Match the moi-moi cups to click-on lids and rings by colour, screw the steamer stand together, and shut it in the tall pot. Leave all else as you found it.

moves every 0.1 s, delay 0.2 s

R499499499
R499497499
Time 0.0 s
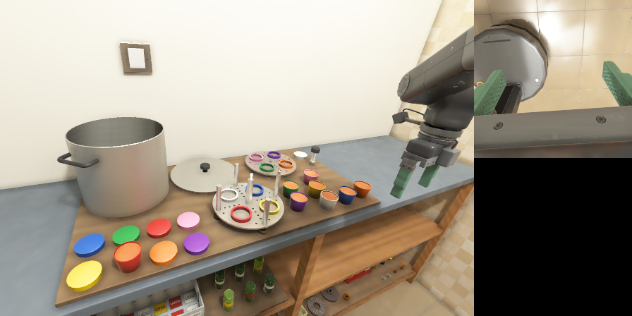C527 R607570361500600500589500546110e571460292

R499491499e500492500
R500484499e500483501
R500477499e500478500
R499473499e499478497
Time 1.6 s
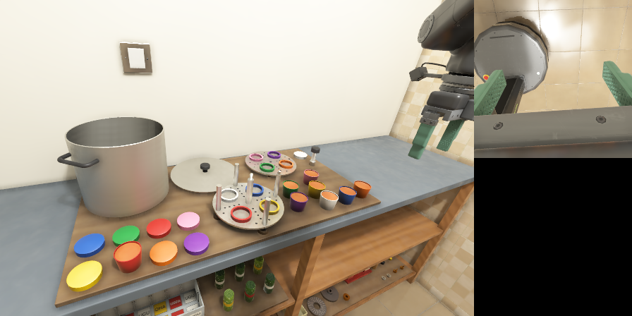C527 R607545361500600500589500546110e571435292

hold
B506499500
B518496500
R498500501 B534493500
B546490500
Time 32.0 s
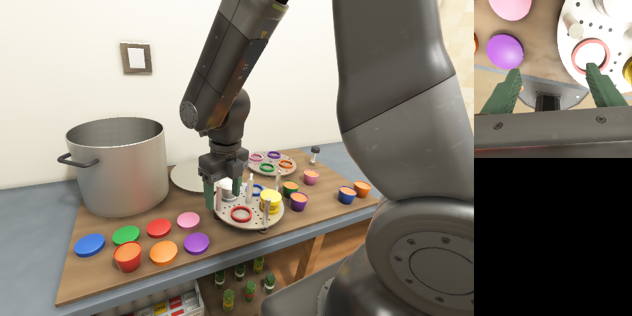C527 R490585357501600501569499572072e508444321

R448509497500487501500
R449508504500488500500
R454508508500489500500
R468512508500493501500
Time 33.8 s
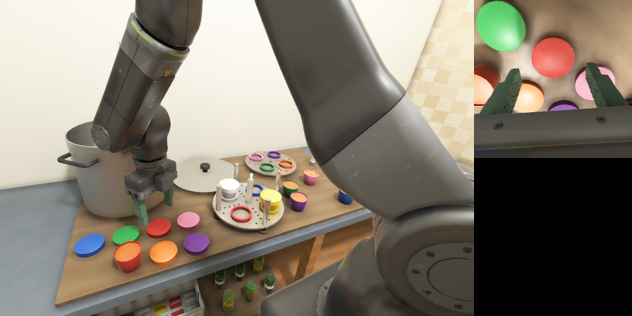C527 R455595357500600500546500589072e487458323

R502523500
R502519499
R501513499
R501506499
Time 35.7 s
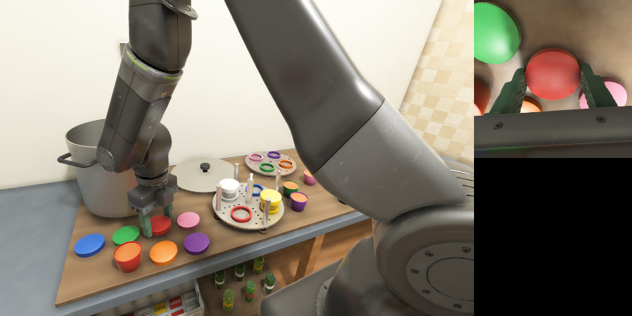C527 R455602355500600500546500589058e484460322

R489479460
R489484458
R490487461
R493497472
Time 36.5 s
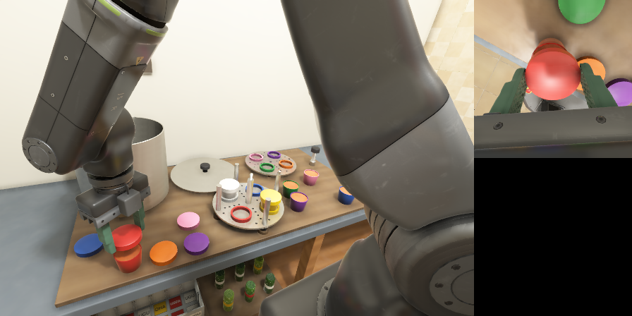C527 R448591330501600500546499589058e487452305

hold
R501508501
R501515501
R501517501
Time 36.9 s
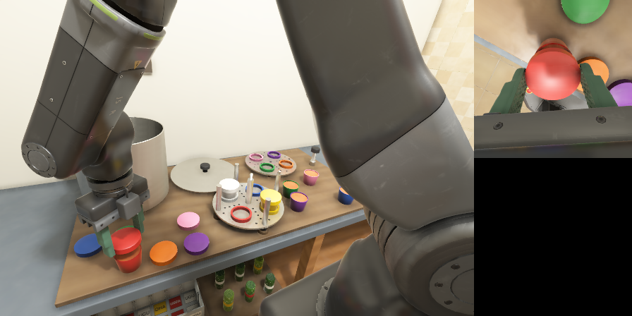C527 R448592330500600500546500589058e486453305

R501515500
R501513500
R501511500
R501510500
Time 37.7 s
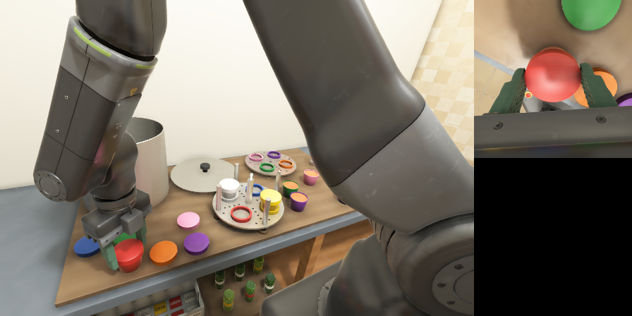C527 R448601331500600501546500589059e480459307

hold
R501497500
R503485501
R510469505500502500500
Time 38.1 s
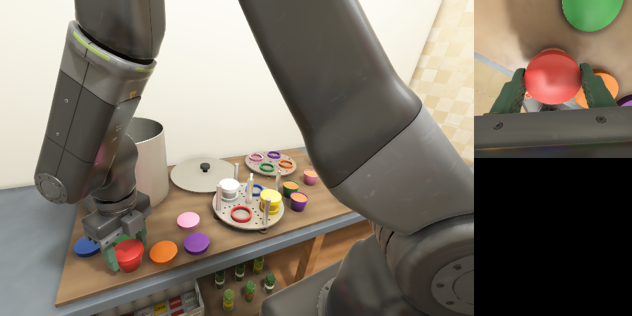C527 R448601331500600500546500589058e480459307

R520462510500504500500
R531470517500506500500
R540483522500508500500
R544491525500509500500
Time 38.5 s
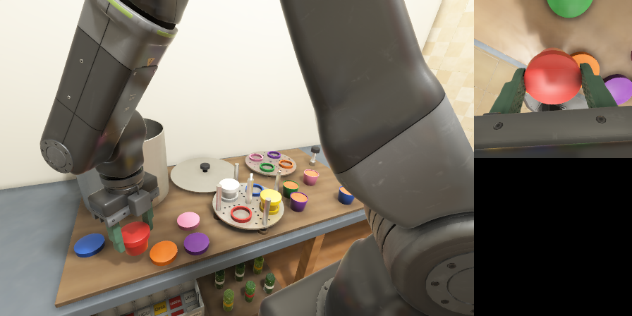C527 R455588335500600500551500586058e492449308

R545494526500509500500
R546495526500509500500
R546494525500509500500
R546494525501509499500
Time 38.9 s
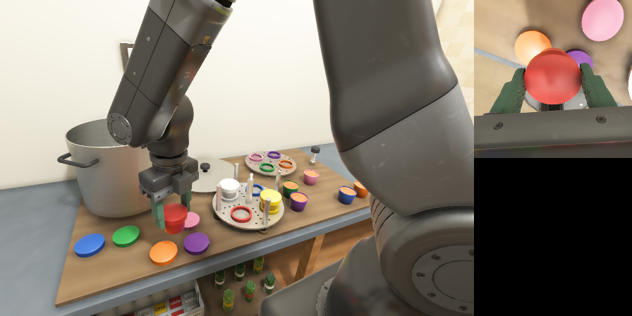C527 R474585347500600500562501578058e503444315

R546494526501509499500
R545494526500510500500
R545496525500510500500
R541501524501508499500
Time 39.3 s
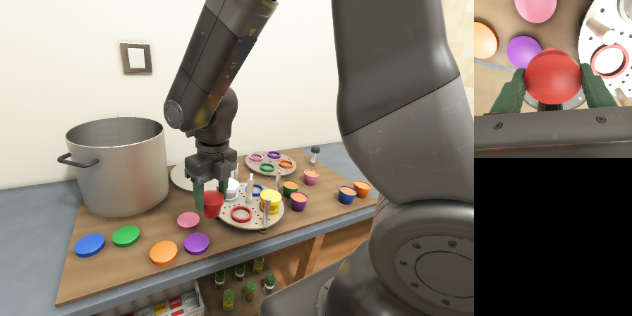C527 R493583358499600500573501569058e513441322

R536506520501507499500
R522513512
R508517505500502500500
R501512500
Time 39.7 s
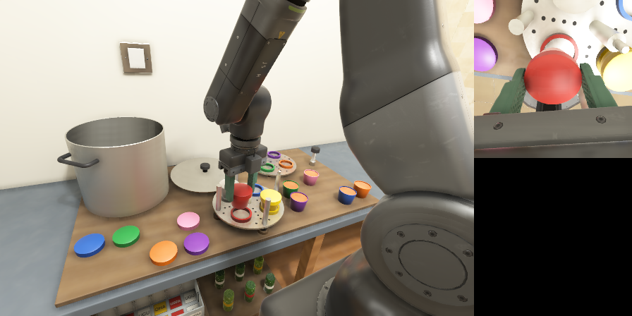C527 R507586367500600500579500561058e518443330

R500504499
hold
hold
hold
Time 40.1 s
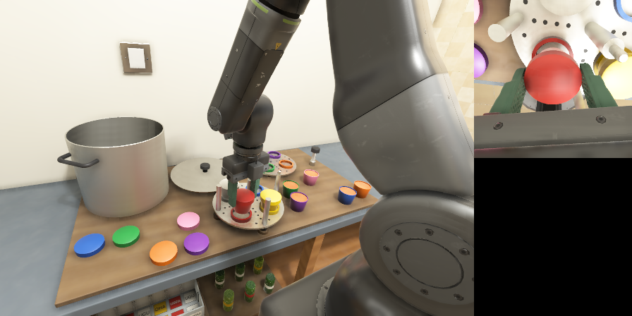C527 R508589367500600500580500561058e516445333

hold
R499500500
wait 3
R501505499
R502511499
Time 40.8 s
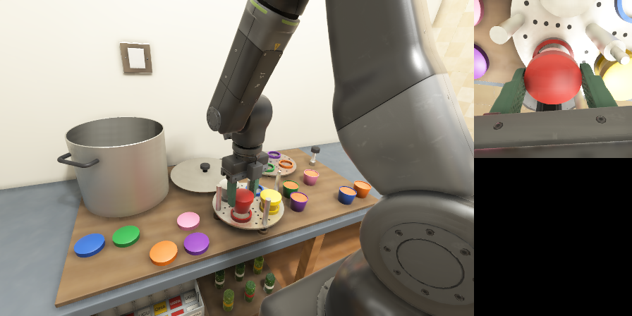C527 R507589367500600500580500561058e516445333

R501513499
R501511499500500500514
R501506499
hold
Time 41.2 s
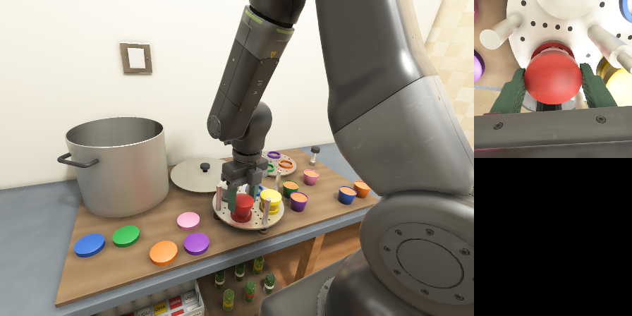C527 R507594367500600500580500561058e512448337

hold
hold
hold
hold
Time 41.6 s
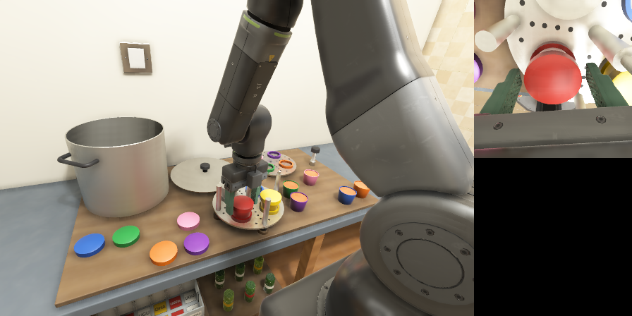C527 R508595367500600500580500561072e512448337

hold
R500489499
R499476499
R495465497500502500500
R487463494500505500500
R472474489500511500500
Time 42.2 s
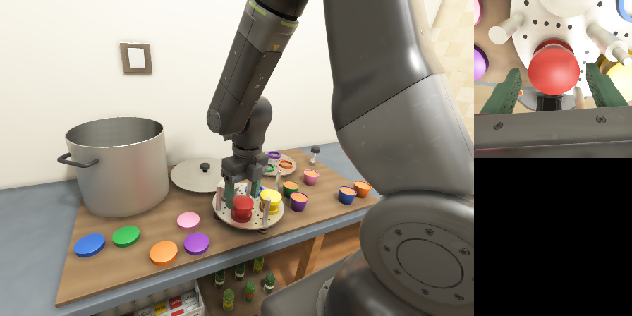C527 R506586367500600500580500560072e518443330

R459489483500516500500
R452497482500518500500
R451498482500518500500
R451497482500518500500
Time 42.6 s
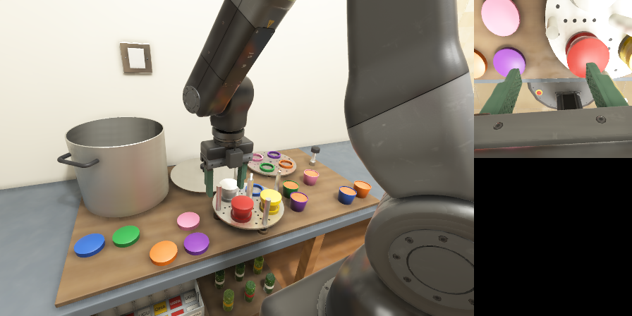C527 R491579360500600500591499542072e515440320

R452497481500518501500
R452497482500518501500
R453497482499518501500
R453497482499519501500
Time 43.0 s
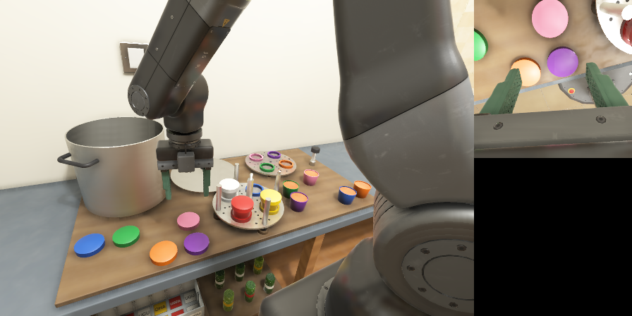C527 R470578352501600501599499516072e506443314

R452497482500519501500
R452497483500518500500
R452497485500518500500
R452497488500518501500
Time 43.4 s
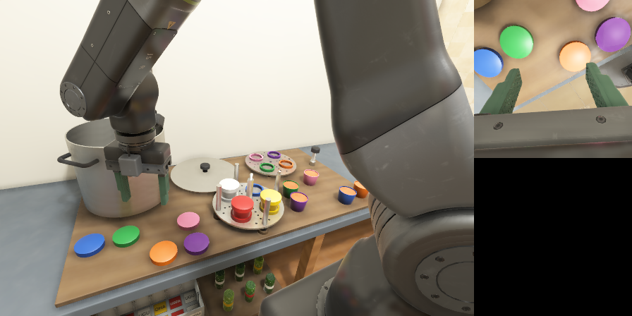C527 R449577344501600500599499488072e497447310

R453499492500518501500
R456506497500517501500
R460517501500515501500
R473531502500509501500
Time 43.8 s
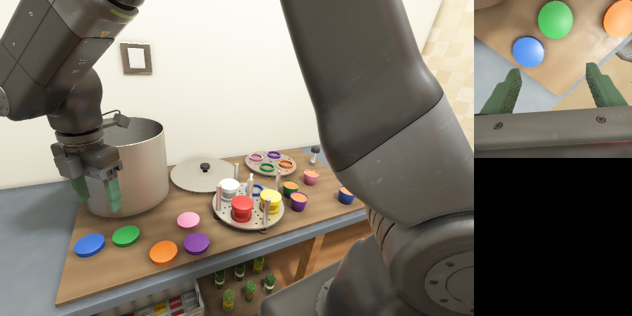C527 R428577340501600501593500462072e486454308

R488539502500504501500
R497535501
R501525500
R502512499500500500500
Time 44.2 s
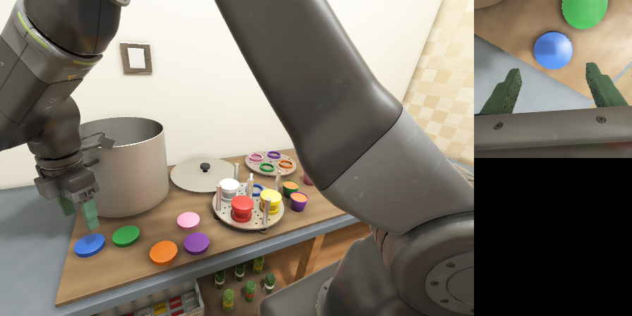C527 R420592341500600500589500454072e475465310

R502503499
hold
R501499500
R501500500
R502508500
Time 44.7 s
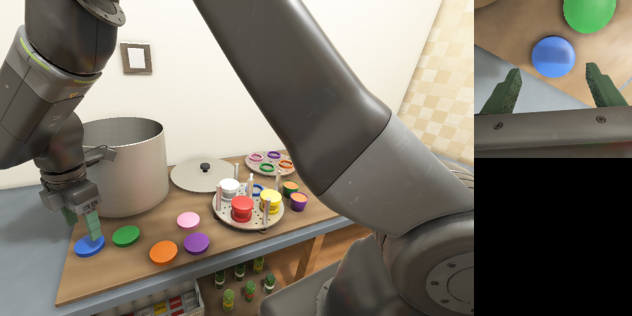C527 R420595341500600500589500454072e473467310

R503516500
R502522500
R501522500
R501519500
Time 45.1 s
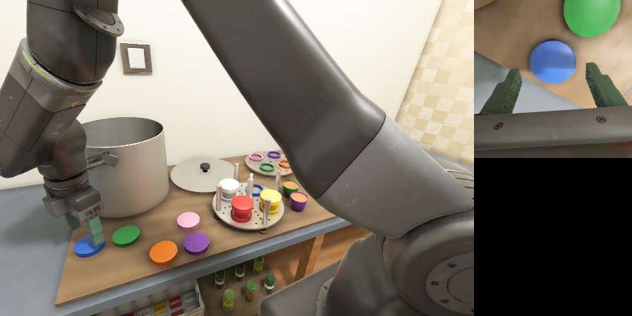C527 R420601341501600500589500454072e470470311

R502513500
R502506500
R501501499
hold
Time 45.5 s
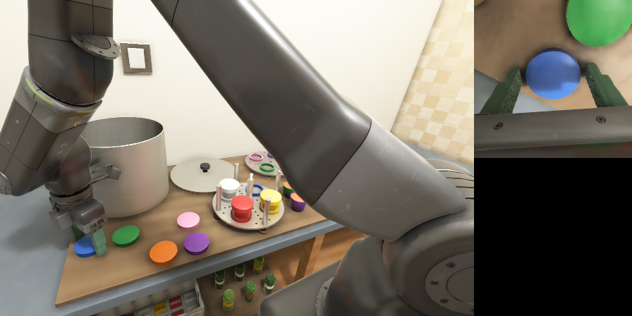C527 R420608341501600500589500454072e467474312

R501499499500500500473
R501499500
hold
hold
hold
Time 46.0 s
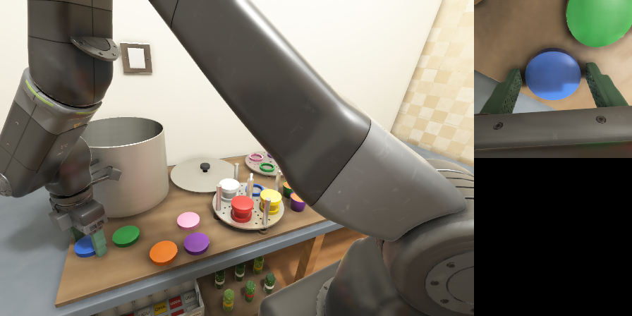C527 R420608341501600500589500454059e467475312

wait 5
R502498500
hold
hold
hold
R501488499
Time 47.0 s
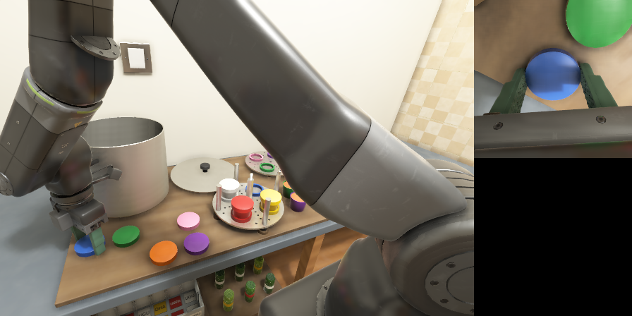C527 R421608341501600500589500454058e468474312

R501474499
R501460499
R502451500
R503446500
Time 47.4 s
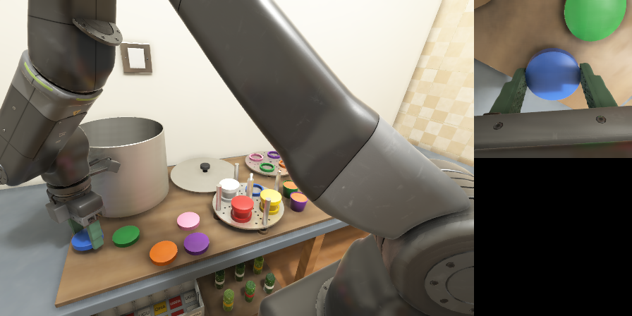C527 R421598341500600500589500454058e472468311

R506446499
R516453497
R529463497500499500500
R542480500500498500500
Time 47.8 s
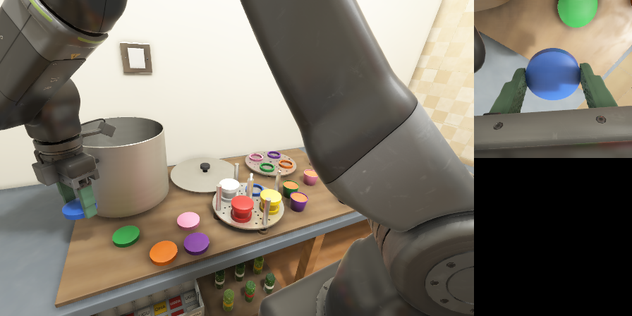C527 R424576340500600500589500454058e485455308

R551495504500498500500
R554503509500498500500
R554504512500498500500
R553504515500498500500
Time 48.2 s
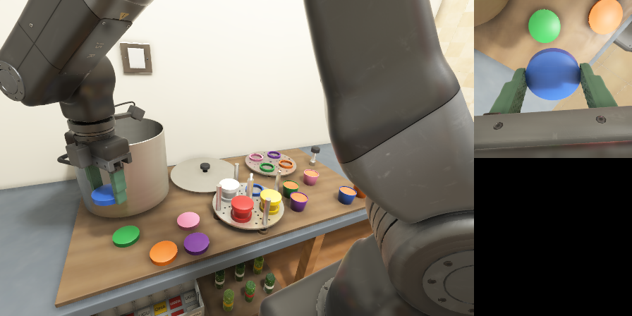C527 R444572342500600500590500457058e498446308

R553503517500498499500
R553503518500497499500
R552503519
R552503518500498500500
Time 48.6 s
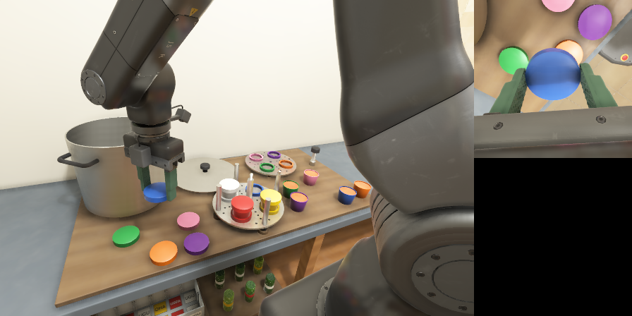C527 R466573350500600500592500460058e508441312

R552503518500498500500
R552503518501498500500
R552503518501498499500
R552503518500497499500
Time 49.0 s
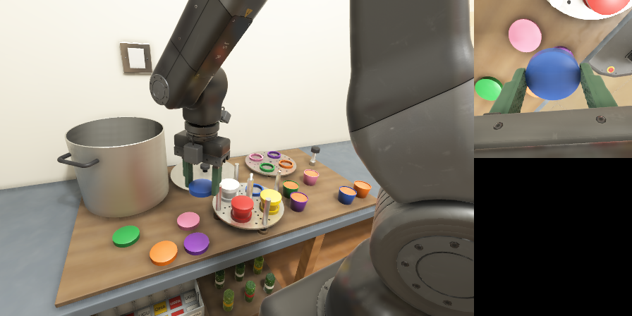C527 R488575358499600500593501463058e517439317

R551503519
R552504518500498499500
R552504518501498499500
R552504518501498499500
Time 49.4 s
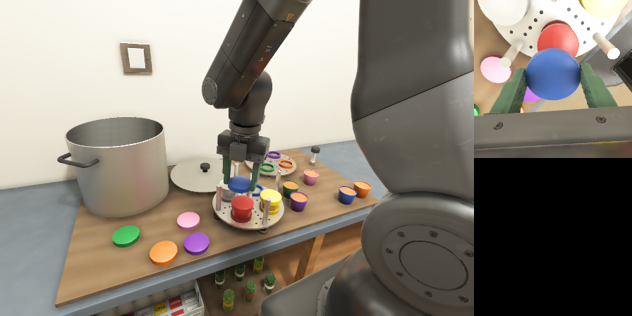C527 R510577367500600499594500466058e526438323

R552503519500498499500
R552503519500498500500
R551503519501497500500
R551503519501497499500
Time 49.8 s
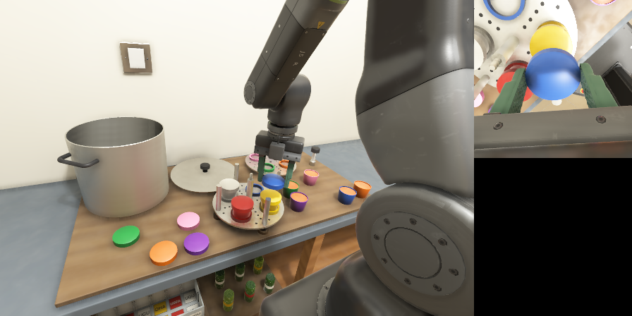C527 R532578375499600499595501469058e535438331

R552504519
R552504519500498499500
R551503519
R551503519500498499500
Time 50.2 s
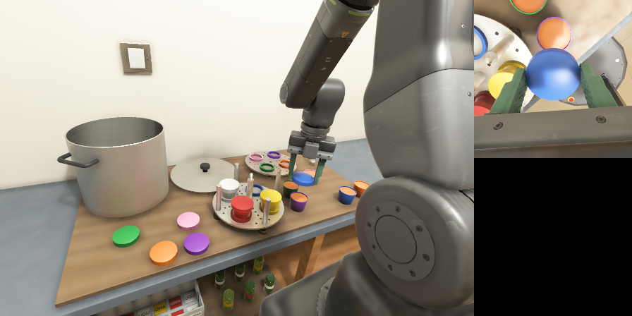C527 R555580383499600500596501472058e545441339

R552503519500497499500
R552504518
R551504518501498499500
R547508518501498499500
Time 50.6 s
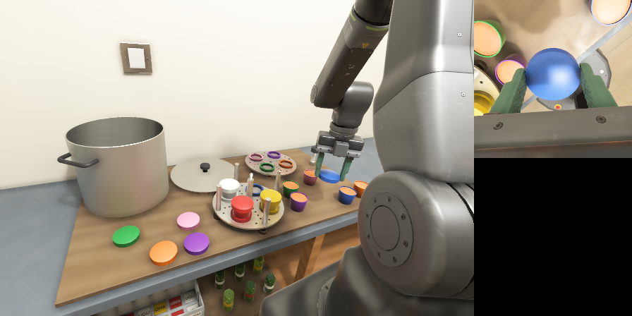C527 R577582392499600500597500475058e557445347

R542513515500498500500
R527518510
R512519504
R502512500
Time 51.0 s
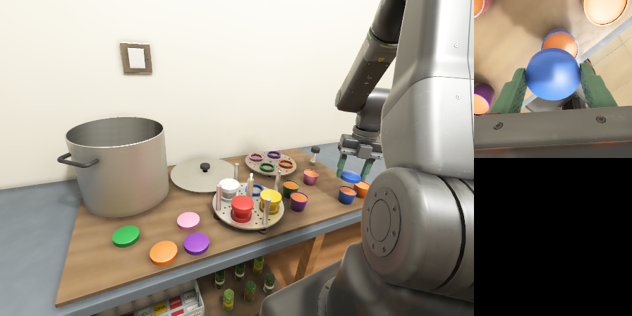C527 R594587399499600500598501478058e568451355

hold
hold
hold
hold
hold
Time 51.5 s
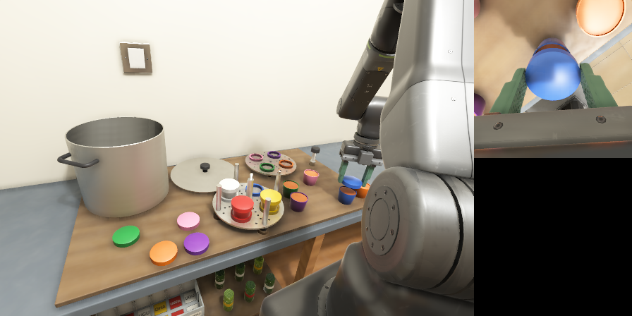C527 R595591399500600500598500478058e568453357

R498500499
hold
hold
R499499499
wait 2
R500507499
R500515499
R500517500
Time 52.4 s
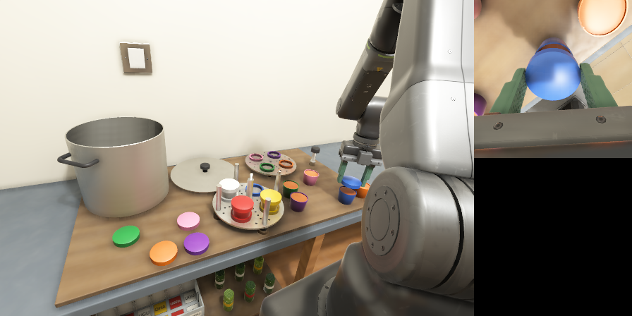C527 R594591399500600500598500478058e568454358

R500515500
R499513499
R499511498
R499510498
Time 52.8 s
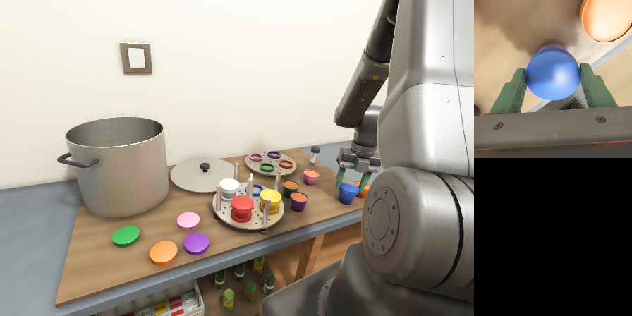C527 R594598399500600500598500478058e570458363

R499512499
R499513499
hold
hold
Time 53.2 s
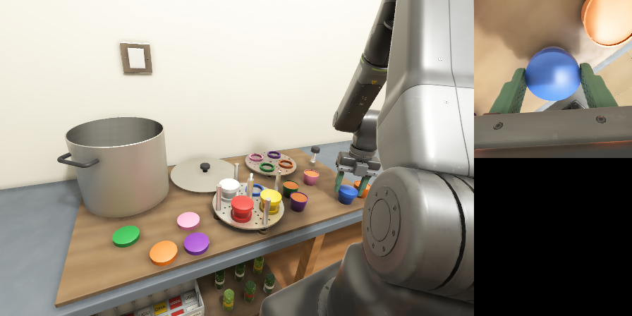C527 R594600399500600500597500478059e570460364

hold
R499496498
R497484498500499500500
R487469499500498500500
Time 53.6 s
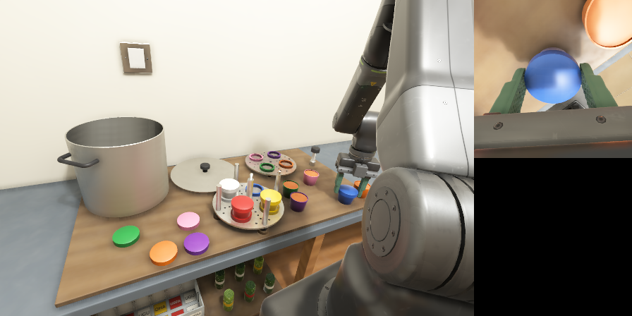C527 R594601399500600500597500478058e570460364

R473462498500497500500
R461466498500495499500
R454473498500494500500
R451477499500493500500
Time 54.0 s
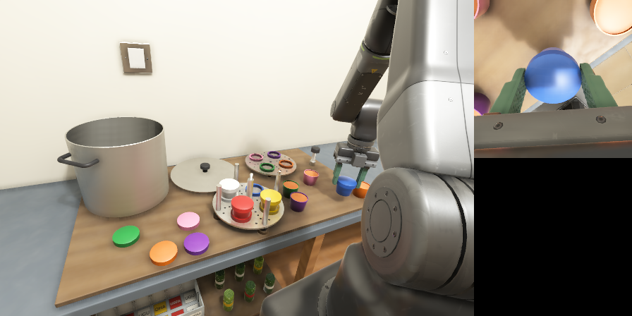C527 R587589399500600500598500481058e561450354

R451478499500493500500
R450477498500494501500
R450477498500494501500
R451477498500493501500
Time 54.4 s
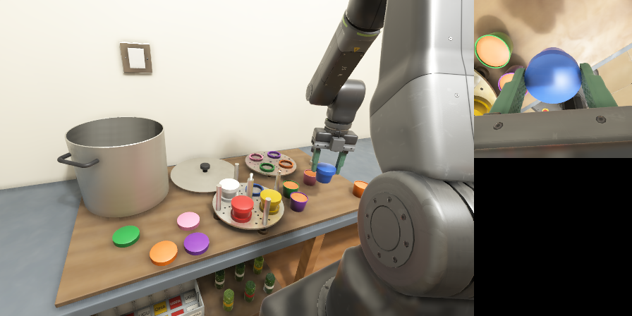C527 R566579398501600500600499491058e550444345

R451477498500493500500
R451477498500494500500
R450478499500494501500
R450483499500493501500
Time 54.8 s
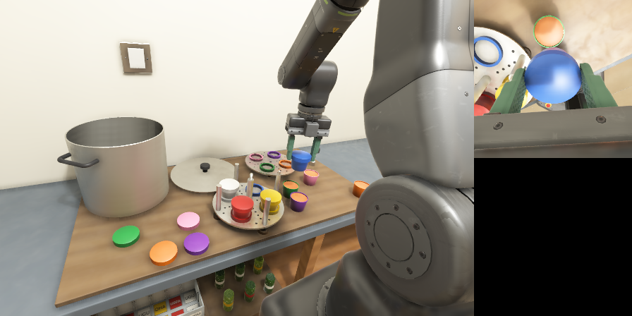C527 R544569397501600500600499501058e541439336

R451493499500493501500
R460514499500495501500
R473535499500497500500
R487547500500498500500
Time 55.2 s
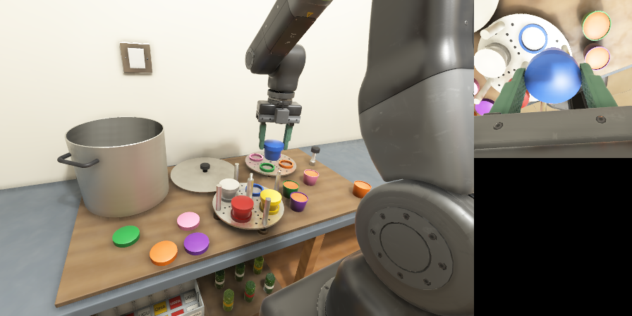C527 R523564396500600500599500511058e533440334

R497547500
R501538499
R501526499
R501512499
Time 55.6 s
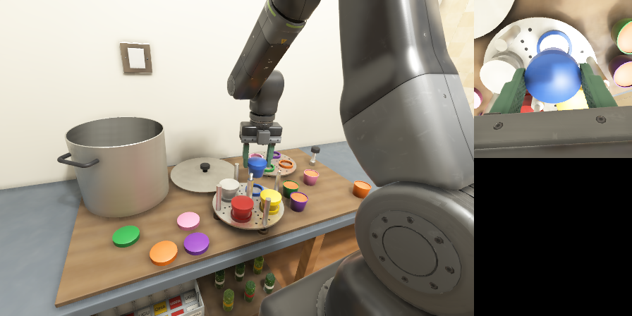C527 R518584396500600500599500513058e525449346

R501503499
hold
R500499499
R500500499
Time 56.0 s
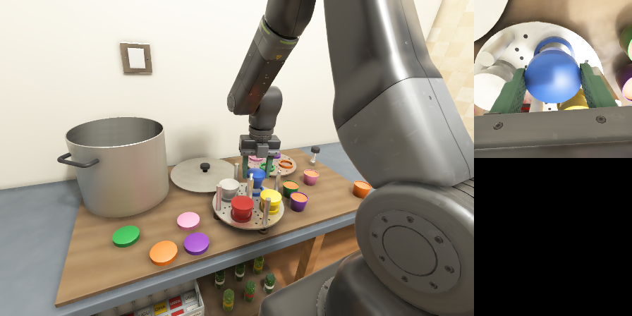C527 R518589396500600500599500513058e524451349

R501505499
R502511499
R501513500
R501511499500500500514
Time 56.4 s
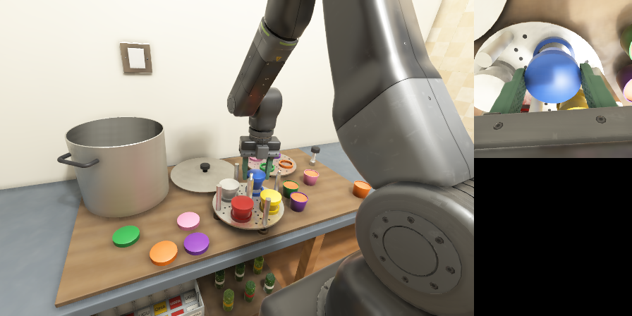C527 R518591396500600500599500513058e523452350

R501506499
hold
hold
hold
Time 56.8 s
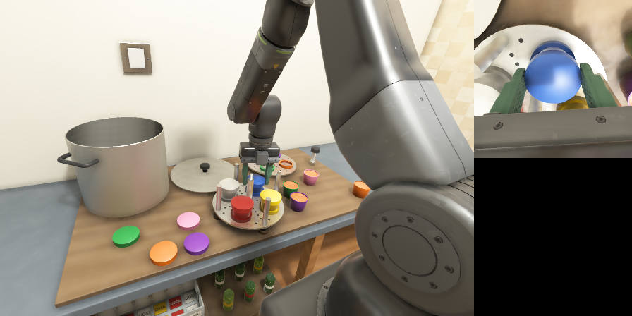C527 R519594396500600500599500513058e522454353

hold
hold
R500499499
hold
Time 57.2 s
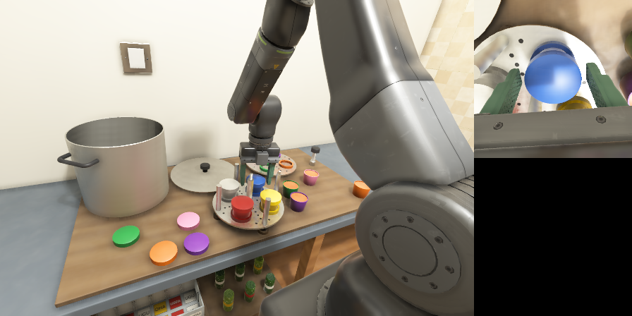C527 R519594396500600500599500513072e522454353

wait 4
R501500499
hold
hold
hold
R501489499
R501477500
R502467504500502500500
R505465512500503500506
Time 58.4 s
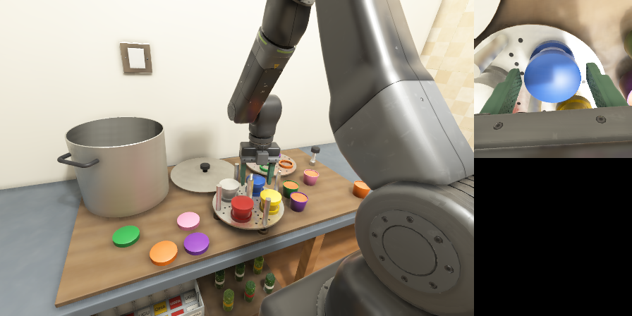C527 R519591396500600500599500513072e524451350

R511479527500507500500
R516497540500510500510
R518507546500511500500
R518508546500511500505
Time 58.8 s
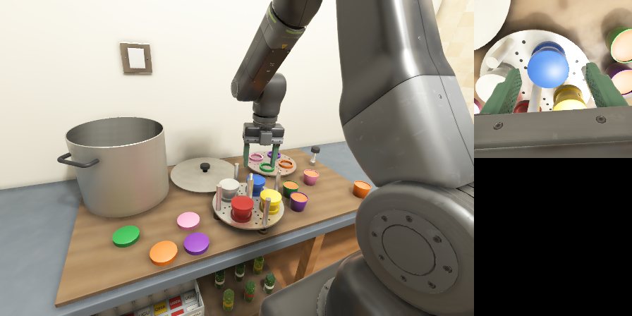C527 R522581405500600500600500505075e529450350

R518508546501512500500
R518508546501512500504
R518508546501512500500
R518508545500511500504
